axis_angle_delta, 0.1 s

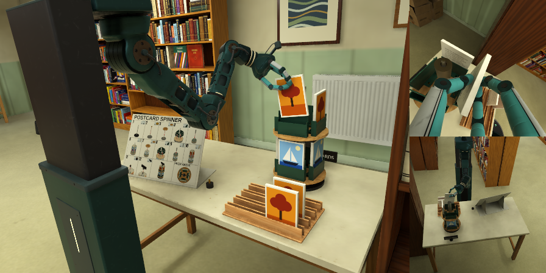R 587 -208 1137, 8 -82 -57, -100 -6 -5, 5, tips 0 -18 153, 6 3 151, -7 4 149. Base. Camera -429 -679 1333, 71 62 -32, 64 -77 -8

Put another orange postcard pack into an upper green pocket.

position: 0.2 0.2 -1.0; rotation: 0.04 -0.06 1.00 0.5; gripper: 0.0; thumb: 0.0 1.7 -0.8; index: -1.5 -1.0 -1.0; middle: 1.1 -0.7 -0.7
base: 0.0 0.0 0.0
